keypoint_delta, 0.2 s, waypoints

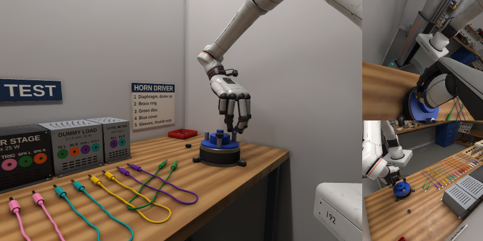R 190 125 704, 1 100 0, 40 0 -92, 17, tips 20 46 177, 34 84 178, 9 84 178, -15 61 79, -31 60 72. Base. Camera 1038, 0 14 99, 100 0 0

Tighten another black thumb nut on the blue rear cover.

R503500501518499486478499509t504515496i499494498m500494498r500501500l501499500 B500500500
